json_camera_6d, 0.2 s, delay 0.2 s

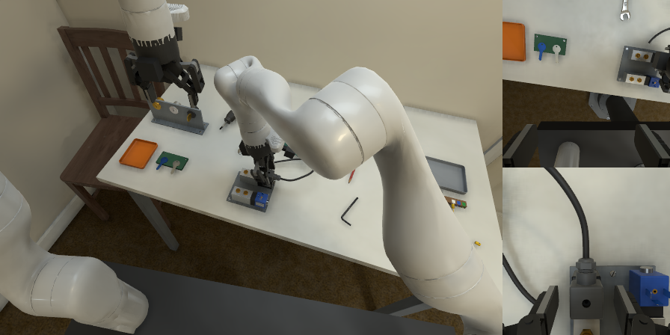R 49 12 779, 24 63 74, -32 77 -55, 52. L -168 -146 567, 0 58 81, 99 14 -10, 85. Camera 1496, 0 -58 -81
{"right": {"position": [0.049, 0.012, 0.779], "rotation": [0.916, 0.110, -0.386, -0.325, 0.768, -0.552], "gripper": 0.052}, "left": {"position": [-0.168, -0.146, 0.567], "rotation": [0.173, -0.801, 0.574, 0.985, 0.140, -0.100], "gripper": 0.085}}

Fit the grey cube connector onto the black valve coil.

{"right": {"position": [0.048, -0.010, 0.749], "rotation": [0.916, 0.108, -0.386, -0.324, 0.768, -0.553], "gripper": 0.052}, "left": {"position": [-0.168, -0.146, 0.567], "rotation": [0.172, -0.801, 0.574, 0.985, 0.140, -0.100], "gripper": 0.085}}
